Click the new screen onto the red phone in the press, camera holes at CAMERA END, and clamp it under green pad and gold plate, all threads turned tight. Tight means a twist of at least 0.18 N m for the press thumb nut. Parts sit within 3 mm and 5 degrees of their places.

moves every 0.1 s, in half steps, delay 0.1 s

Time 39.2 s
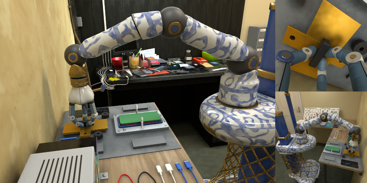C520 R448594422500600500517500402015t500482647i511509645m488509645e526508424

R500462500502500500500
R504430500t500513494i495490496m505491496
R512406500502500502500i491493494m509493494
R536414505504500502500
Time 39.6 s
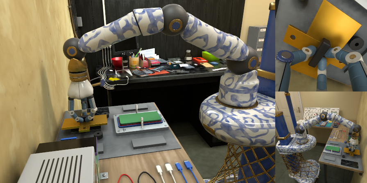C520 R448587422500600501517501402014t500481647i510508645m489508645e527505425

R573450515504500500500e565422487
R597478518504500498500i495492496m505493496e579418487
R607492518504500498500
R607498520i497492497m503492497
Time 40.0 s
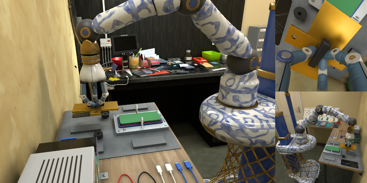C520 R462575425499600504517504402011t500481647i507508643m492508643e541489423

R607498520
R607498520
R607500518
R587510515
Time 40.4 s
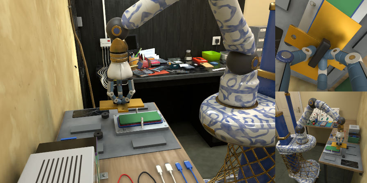C520 R485575429499600504518504402011t500481647i507508643m492508643e558474427

R552528510502500498500i497491497m503491497
R524532505
hold
hold
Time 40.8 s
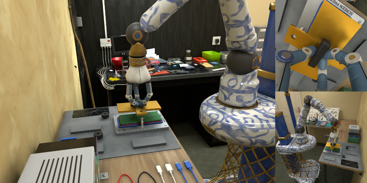C520 R499580431499600505518505402011t500481647i507508644m492508644e565470429

Rt500514494i498491497m502491497
hold
R500504500
R500512502500498500500
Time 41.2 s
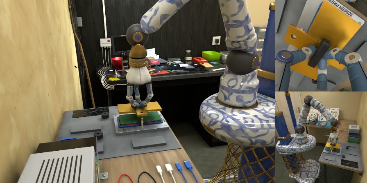C520 R499580431499600505518505402011t500481647i508508644m492508644e565470429

R500516502
R500514500t500515493i499491497m501491497
R500516500
R500524500e487508485
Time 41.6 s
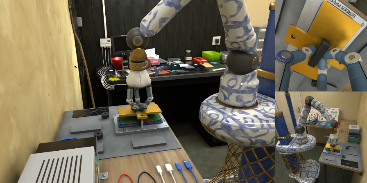C520 R499584431500600505519505402011t500481647i508508644m492507644e563471428

R500526500
R500520500i500490498m500491498
R500512502
hold
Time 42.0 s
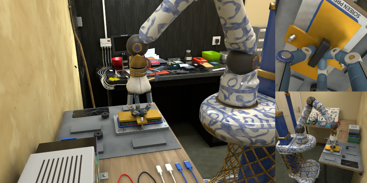C520 R499589431500600505519505402011t500481647i508507644m492507644e560473426

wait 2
R500500500t500508497i500496499m500496499
Rt500499500i499500500m501500500
Ri501500500m499500500
Rt500498500i502500500m498501500
Rt500498500i503501500m497501500
Rt500498499i504501500m496501500
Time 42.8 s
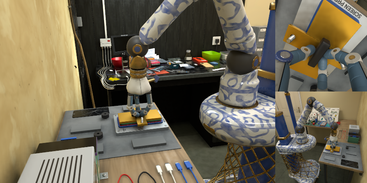C520 R499590431499600505519505402014t500479648i508509644m491509644e560473426

Rt500493499i513505501m489504501
Rt500492499i516506502m486505502
hold
Rt500497500m492503502
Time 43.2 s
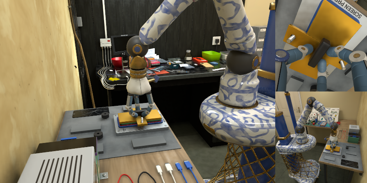C520 R499590431499600505519505402030t500473647i518512645m483512645e560473426

Ri503501501
Rm497501501
Rm497501501
Rm497501501
R500486500i501500501m497502501
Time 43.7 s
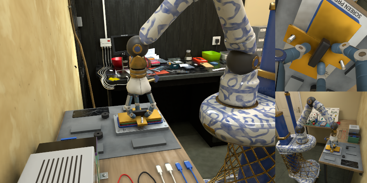C520 R499590431499600505519505402043t500470647i525515646m476514646e560473426

R500460500498500500500m497502501
R484448507496506500500i501500500m499501500
R451452520496516500500
R423472531498526500500m501499500
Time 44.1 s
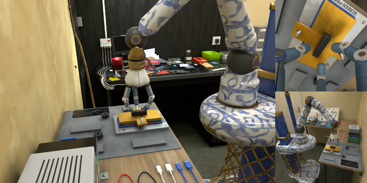C520 R496581432499600503515503401045t500470647i526515647m473516647e563471428

R406496538498532500500
R402512540496534500500
R400516540496536500500
R413514535496532502500
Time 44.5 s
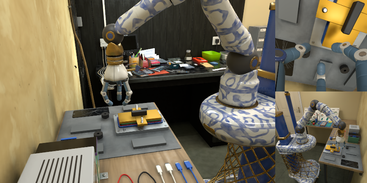C520 R476581441501600501491501400044t500470647i526515647m474515647e549480428

R433512527498524502500
R457508516500516502500e468534499
R480504507
hold
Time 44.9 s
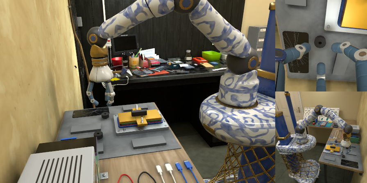C520 R463583446501600500475500403044t500470647i526515647m474515647e537490430

hold
hold
R502524500
R502546502
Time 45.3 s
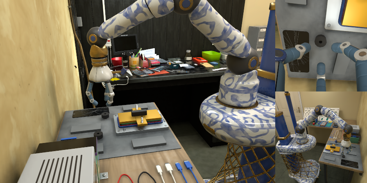C520 R463583446500600500475500403044t500470647i526515647m474515647e537491429

R500552504
R500548504
R502542502
R500532500
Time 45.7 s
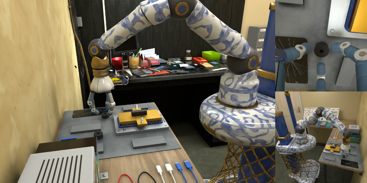C520 R463595446501600500475500403044t500470647i526515647m474515647e533494429

R500518500
R500506500
hold
hold
Rt500506500i495497500m506497500
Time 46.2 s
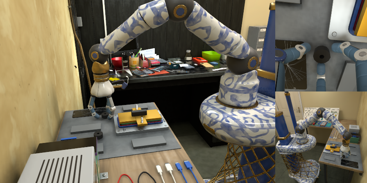C520 R463598446500600500475500403044t500470647i526515647m474515647e532496429

Rt500512500i490494500m511494500
Rt500512500i489494500
Rt500503499i496498499m505497498
Rt500507496i490494495m511494494
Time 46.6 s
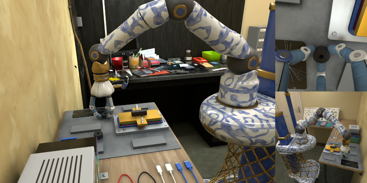C520 R463598446500600500475500403027t500479647i519511648m481511648e532496429

Rt500513493i483490490m518490489
Rt500517492i480488488m520488488
Rt500516493i481489489m519489489
Rm518489490
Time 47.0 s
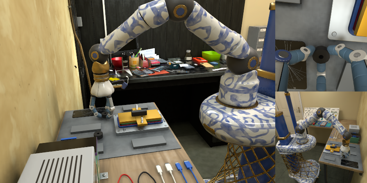C520 R463598446500600500475500403025t500479646i518510646m483510646e532496429

hold
hold
R500478500
R500452500
R502428500
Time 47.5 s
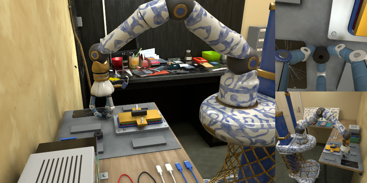C520 R463596446500600500475500403024t500480646i518511646m483510646e533495429

R506416500500492500500
R524430499500466500500e536460503
R542456496500438500500
R552480494500424500500
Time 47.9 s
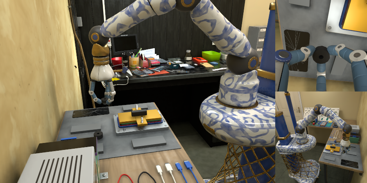C520 R465581446500600500486500401024t500480646i518511646m483510646e539487430

R558494496500418500500
R558500496500416500500
R558500494502416500500i482488490m518488490
R558500494502416498500
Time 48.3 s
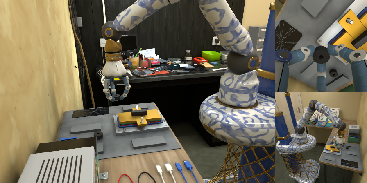C520 R478578445499600500545500411024t500480646i518511646m483510646e549478435

R558500496500416498500
R554500496500418500500
R552500496500422500500
R544502496500436498500
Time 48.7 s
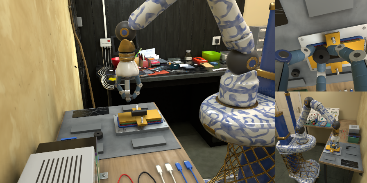C520 R490579444499600500589501455024t500480646i518510646m483510646e558472440

R532502497500454498500e521490533
R516500499500476500500e511494532
hold
hold
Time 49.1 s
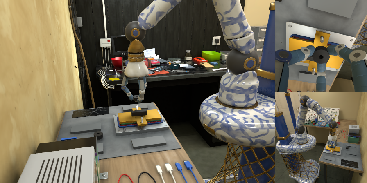C520 R497579443500600500600501490024t500480646i518510646m483510646e563469445

R500500498498500498500
hold
R500500500500500500500i483487490m517488490
R500502502
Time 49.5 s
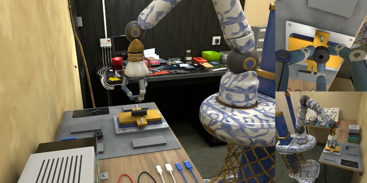C520 R497579443500600500600500491024t500480646i518510646m483510646e563469446

R498510512
R493520518e483508517
R493524514
R498522508
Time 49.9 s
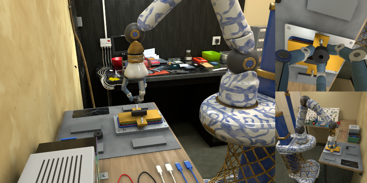C520 R497581445500600500600500491024t500479646i518510646m483510646e561470447

R502520502
R500520500
R500520500e488506510
R500520500500508500500e490506512
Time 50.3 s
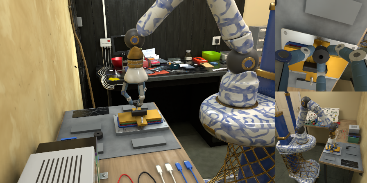C520 R497586446500600500600500491024t500479646i518510646m483510646e558471448

R500512500500546500500
R500504500500588500500
R500502502500608500500
R500502502500610498500
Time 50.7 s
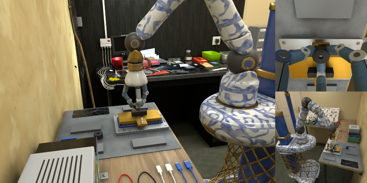C520 R496589446500600500591500458024t500479646i518510646m483510646e557472448

R500502500500612498500
R502502500500604500500
R502502502500566500500m516487490
hold
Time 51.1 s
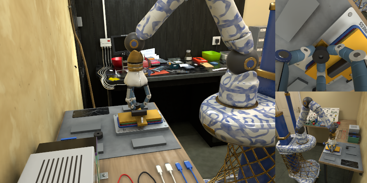C520 R496589446499600500533500405024t500479646i518510646m483510646e557472444

hold
hold
R506500504t500508497i491493496m509493496
R510500508t500501500i500499500m501500500
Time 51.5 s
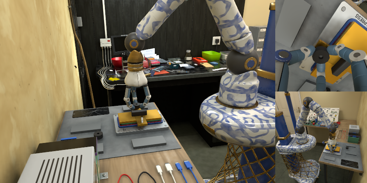C520 R496589446500600500522500403024t500479646i518510646m483509646e557472443

R512500512t500499500i501500500m500501500
R511500516t500498500i503500500m500500499
R507502530t500497500i503500500m502499499
R504502542t500496500i503502500m504497498
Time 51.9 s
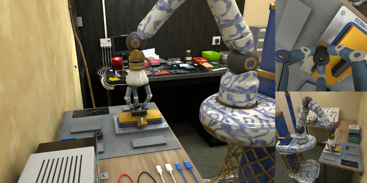C520 R497588447499600500523500403030t500479646i518511646m477513648e558471444

R518502547t500491500i508504500m501498497
R534502539m502500497
R545500520i506503501
R546500498i503502501m503503499
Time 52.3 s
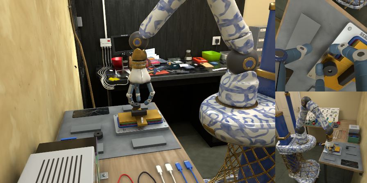C520 R501589456499600500522500403044t500471646i524514646m470513647e560471447

R533500473500500498500t500499501m504503500
R514500456m504508500
R488502451m499511502
R468504457m493512504
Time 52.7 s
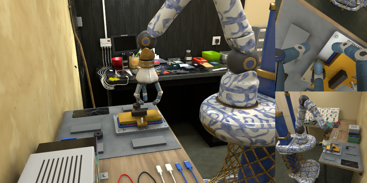C520 R508588453499600500521500402040t500468647i527515647m479507643e565468446

R455504478m488510505
R454502502m488508504
R467500527m490505503
R488500542m494501502
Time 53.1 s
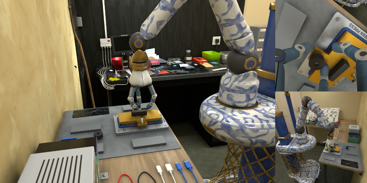C520 R500589448500600500522500402049t500468647i527516647m475523646e559471444

R512500543m500497500
R533500537m504492499
R545500520m510489498
R548500498m515489497
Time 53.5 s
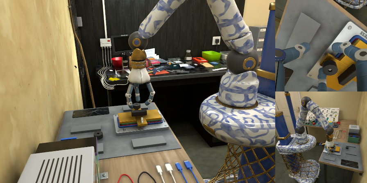C520 R501589456500600500522500402057t500468647i527516647m459524649e560471448

R535500473m515494497
R516500457m511497498
R490502452m505502499
R470504459m499506502
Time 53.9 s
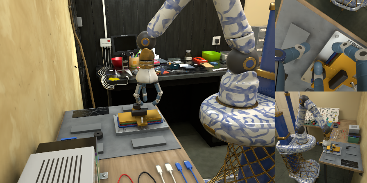C520 R507588453500600500521500402041t500468647i527516647m478506644e564468447

R455504478m492510504
R452504498m485511507
R463502523m478508508
R480502541m473502507
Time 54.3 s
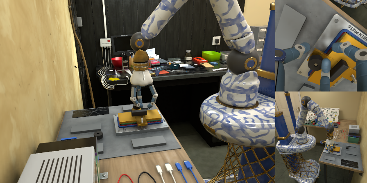C520 R501589448501600500522500403040t500468647i527516647m493519641e559471445

R506502550m478493504
R530502543m490488501
R545500520m501490500
R546500498m508491499
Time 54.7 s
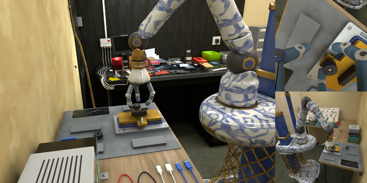C520 R501589456500600499522499402058t500468647i527516647m458523649e559471448

R533500475m513492498
R518500459m515496498
R494500452m514505499e493502476
R472502453m507512501
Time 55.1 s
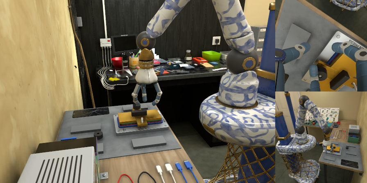C520 R507589454500600500520500402048t500468647i527516647m467500644e564468447

R455504472m498517504
R452506490m486518508
R456502488m477522512
R463498479m465522514
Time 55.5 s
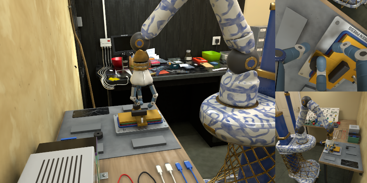C520 R501589449501600500521500402029t500468647i527516647m499504634e559471444

R471494479m457527516
Rm446526516
R492506498m459513506
Rm497492499
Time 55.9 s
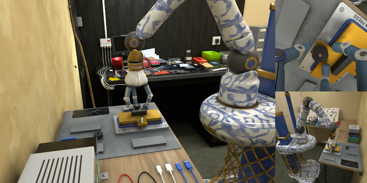C520 R496589446500600500522500402054t500468647i527516647m469528649e557472443

Rm513485498
Rm517485498
Rt500502500i499499500m504496499
R500480500m499500499
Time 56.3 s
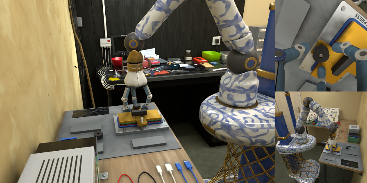C520 R496589446500600500522500402052t500468647i527516647m467520648e557472443

R498456498m502498500
R481452479500494500500m505497500
R458462452500488500500m505497500
R441480432500484500500m505497500
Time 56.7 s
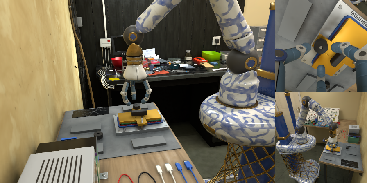C520 R495581444500600500524500403047t500470647i526515647m469518647e560471443

R435498423500482500500
R433510421500480500500
R431514419500480500500
R431514419498480502500
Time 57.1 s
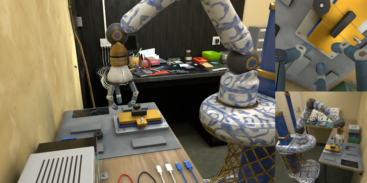C520 R481580429501600501536500407044t500470647i526515647m474515647e550477437

R431512421498482502500
R443510432500484502500
R456508448500486502500
R475504471
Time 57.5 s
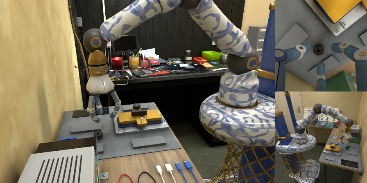C520 R466582412501600501549500413044t500470647i526515647m474515647e538488430

R490502490
hold
hold
R498522502
